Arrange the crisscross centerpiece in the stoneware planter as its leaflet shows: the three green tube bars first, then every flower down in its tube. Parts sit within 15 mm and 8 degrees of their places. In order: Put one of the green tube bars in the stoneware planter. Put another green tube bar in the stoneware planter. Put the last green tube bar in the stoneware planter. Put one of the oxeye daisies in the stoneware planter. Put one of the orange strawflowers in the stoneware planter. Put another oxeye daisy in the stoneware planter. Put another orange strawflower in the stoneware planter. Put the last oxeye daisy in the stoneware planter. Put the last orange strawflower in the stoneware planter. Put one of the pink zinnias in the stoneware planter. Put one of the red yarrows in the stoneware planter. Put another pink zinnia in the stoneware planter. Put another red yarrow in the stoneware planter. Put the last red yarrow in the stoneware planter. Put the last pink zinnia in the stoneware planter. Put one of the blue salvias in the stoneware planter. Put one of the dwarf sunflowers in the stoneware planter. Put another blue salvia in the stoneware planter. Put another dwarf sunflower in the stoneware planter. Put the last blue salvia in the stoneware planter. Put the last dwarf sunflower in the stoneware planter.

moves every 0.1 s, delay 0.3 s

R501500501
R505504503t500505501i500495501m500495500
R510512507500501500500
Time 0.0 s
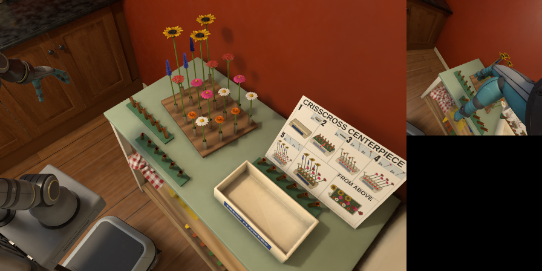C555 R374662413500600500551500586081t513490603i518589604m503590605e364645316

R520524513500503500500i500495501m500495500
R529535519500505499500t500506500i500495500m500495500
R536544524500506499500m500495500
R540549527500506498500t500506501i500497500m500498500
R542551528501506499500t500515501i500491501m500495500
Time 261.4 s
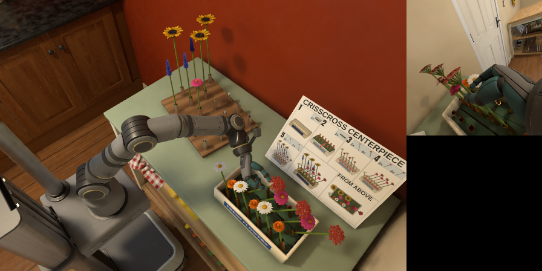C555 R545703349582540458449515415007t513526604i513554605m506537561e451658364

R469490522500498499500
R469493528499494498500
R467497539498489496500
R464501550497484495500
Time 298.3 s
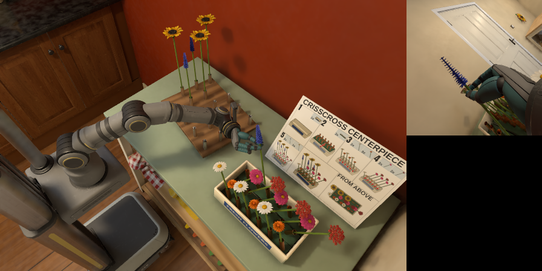C555 R540690375588482457454487412000t513532604i514547605m505536558e440679398

R499499501
hold
hold
Rt501503500
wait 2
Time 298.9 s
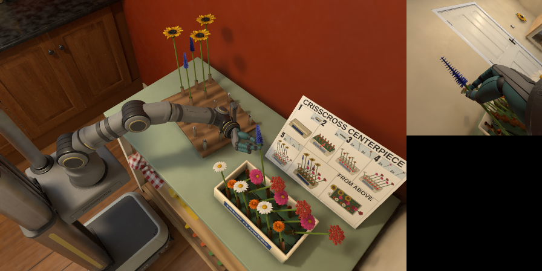C555 R540689375589482457455487412000t513532604i514547605m505536558e440679398

hold
R501501499499499500500
R501503499498497500500
R501504498497495500500
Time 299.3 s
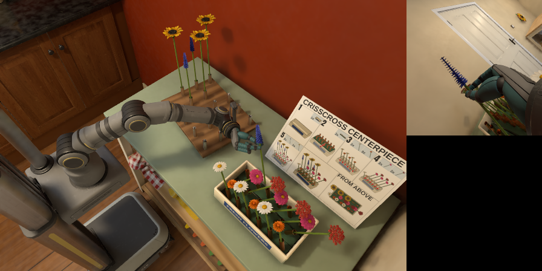C555 R540689375589482457455487412000t513531605i514547605m505536558e440679398

R501505497497494500500
R501506497497495500500
R502507496497496500500
R503510496498497500500
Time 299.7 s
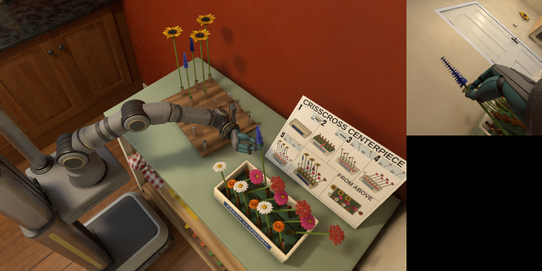C555 R540690375589481459457486411000t513531605i514547605m505536558e439678397

R504512496t500504499
R504515496
R504517496
R505519495
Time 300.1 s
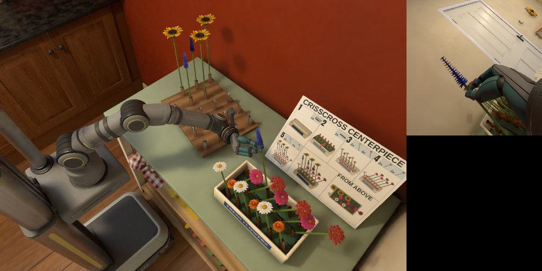C555 R541693373592480465462483409000t513531605i514547605m505536558e439677397

R506521494
R506522494
R505521494
R503514496
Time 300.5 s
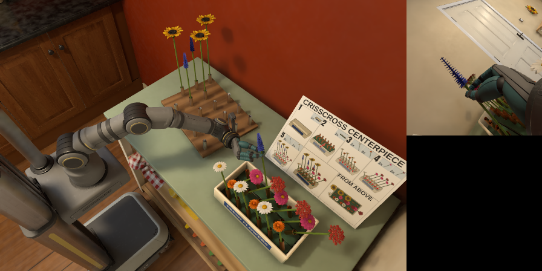C555 R542698372592480465462483409000t513531605i514547605m505536558e441680397

R502508497
hold
hold
hold
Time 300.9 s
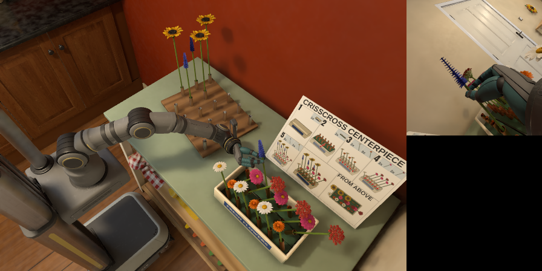C555 R544704370592480465462483409000t513531605i514547605m505536558e443686396

hold
Rt500502499i500498499
Rt501500500i500499500
Rt500499500i500501500
Rt500498500i500502500
Rt500498500i500503500
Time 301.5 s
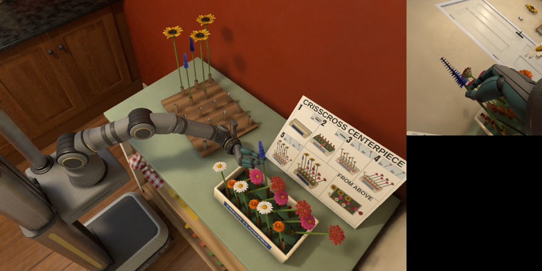C555 R544705370592480465462483409000t513531605i514547605m505536558e443687396

Rt500497500i500503500
Rt500495500i499505500m500500502
Rt500496500
hold
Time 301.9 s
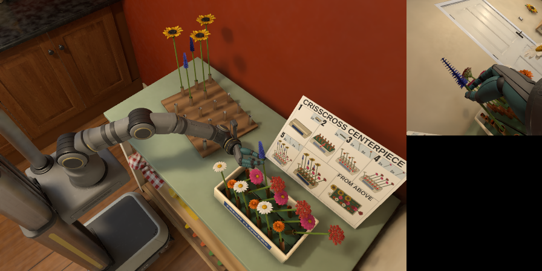C555 R544705370592480465462483409000t513530605i514548605m505536558e443686396

Rm500500502
R496501502
R489504504m500500502
R480507508
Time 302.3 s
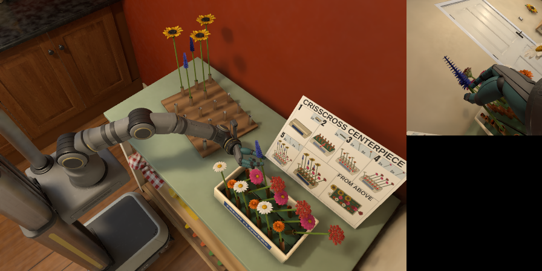C555 R544705370592480465462483409007t513525605i513553605m505536560e443686396

R472510510m500500501
R469509513t500498500i500503500
R471506516500499500500
R472501524500497501500i500502500
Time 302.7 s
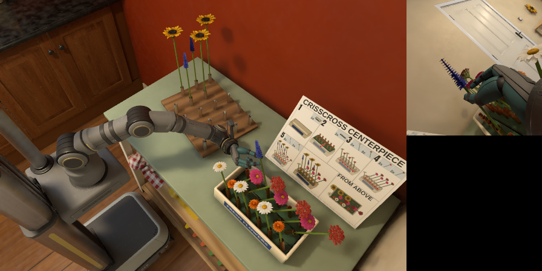C555 R542706371592480465462483409008t513525605i513553605m505536562e442684396

R470497535500494502500
R466493547500491502500
R464491554500489503500
R463489558501489503500
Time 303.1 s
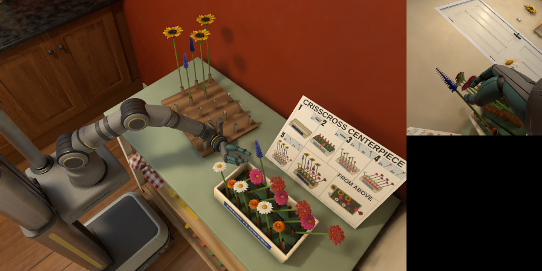C555 R532708376592481467463483409010t513523605i513556605m505536562e439678399

R463488559501488503500
R463488560501488503500
R463488560500488503500
R463488560500488503500
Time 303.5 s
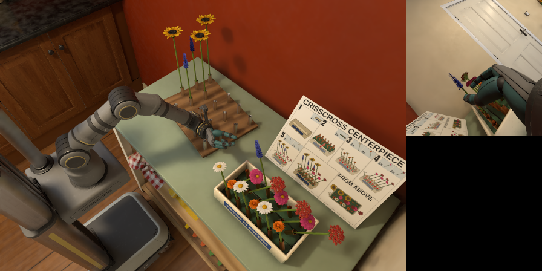C555 R520705394596484478476482405011t513523605i513556605m505536562e432668403

R463488559500488503500
R463488558500488503500
R462488558500488503500
R461488558500487503500
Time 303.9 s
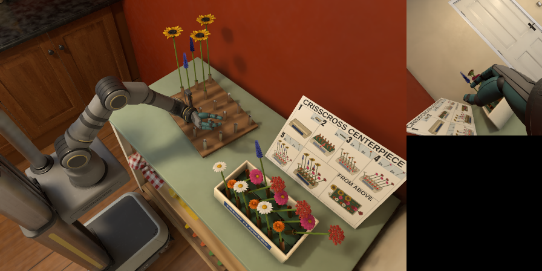C555 R508702414599487491489482402011t513523605i513556605m505536562e424661407

R460487558500487503500
R460487557501487503500
R460488556501487504500
R459488555501487504500
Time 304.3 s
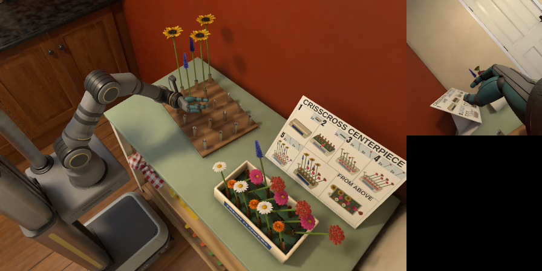C555 R496698433599491505503482402011t513523605i513556605m505536562e416657410

R458488555500487504500
R457488555500487503500e487497507
R457488554500487503500
R457488554500486503500
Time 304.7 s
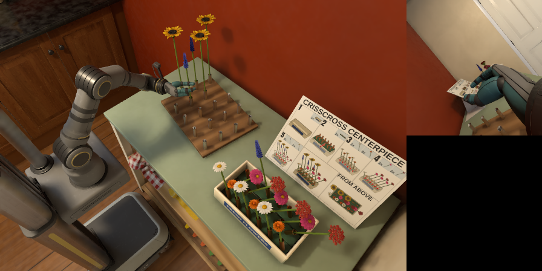C555 R483695451598495519518483403011t513523605i513556605m505536562e410654412

R457488554500486503500
R458488554501485504500
R461489554501485504500
R468490548501486504500
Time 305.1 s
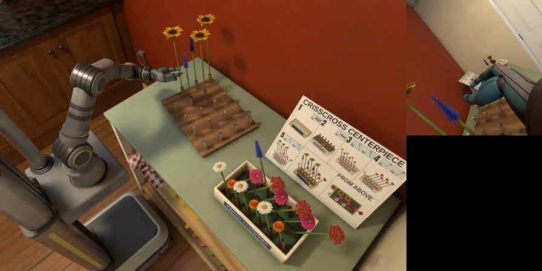C555 R469691469594498533532484407011t513523605i513556605m505536562e405653415

R478492539500487503500
R488494526500490502500
hold
R499498505
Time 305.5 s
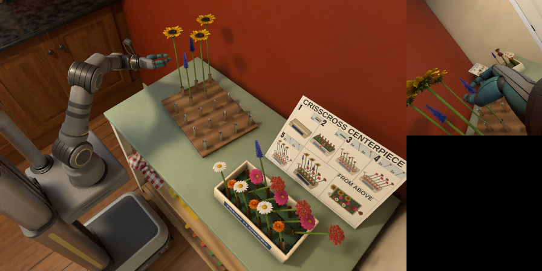C555 R458688484589501545545486412011t513523605i513556605m505536562e402654418

hold
hold
hold
hold
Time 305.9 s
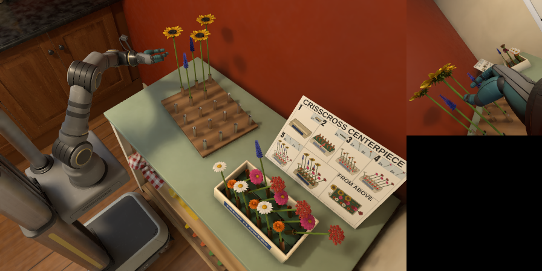C555 R454687491585503553553487416011t513523605i513556605m505536562e401654419

hold
R502500499
hold
R502500498
hold
R501500499
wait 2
R507500503
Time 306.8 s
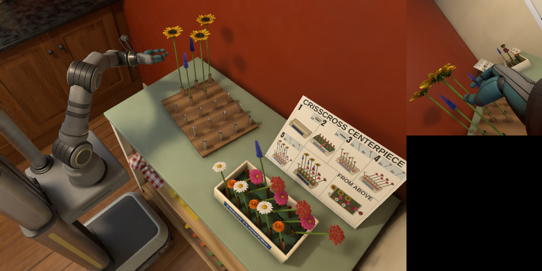C555 R455687491585503553553487416011t513523605i513556605m505536562e401654419

R514500507
R521500511
R523499512
R521499512
R519499511
R513500508
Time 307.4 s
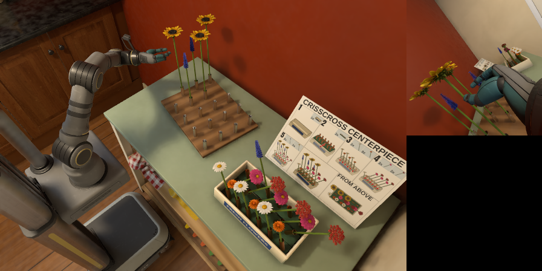C555 R457687492585503553553487416011t513523605i513556605m505536562e402656420

R508500504
hold
Rt500504500i500497500
R501499499t500506500i500495500
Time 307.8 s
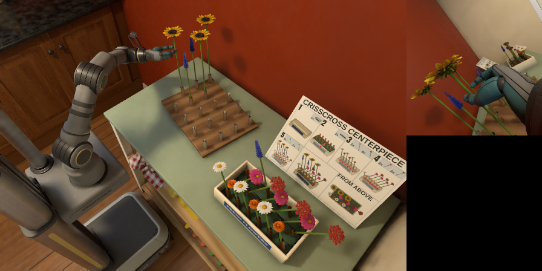C555 R464687497585503553553487416011t513523605i513556605m505536562e404659423

Rt500506500i500494500
Rt500506500i501494500
Rt500502499i500497499
Rt500505498i501495498m500500499
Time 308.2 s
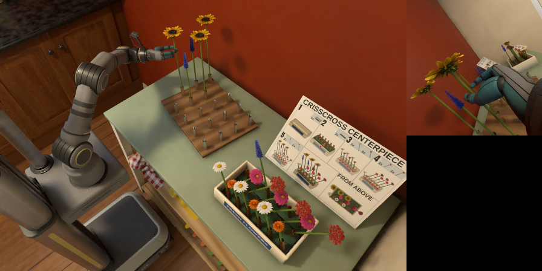C555 R464687497585503553553487416007t513526605i513554606m505536562e404659423

Rt500505500i501495500m500500501
R500495500t500500501i500502501
R500491500t500501499i500498499m500500499
R500487501m500500497
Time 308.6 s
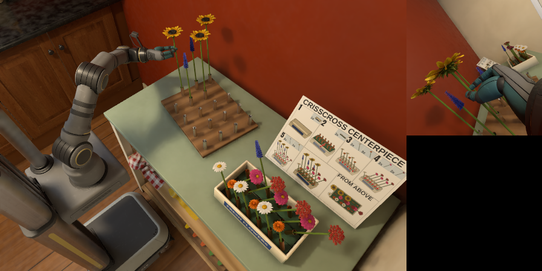C555 R464687497585503553553487416000t513531604i513548605m505536562e404659423

R500487501t501505498i501494498
R500490500i501495499m500500497
R500494500t500505499
Rm500500498
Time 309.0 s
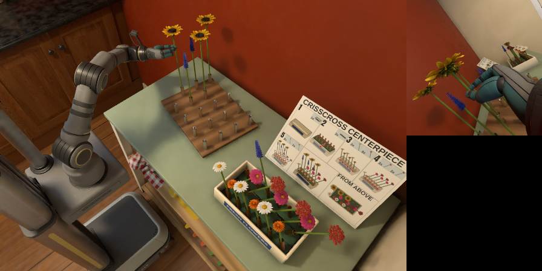C555 R464685497585503553553487416000t513531604i513547605m505537561e404659423

hold
hold
R500489500
R499478501
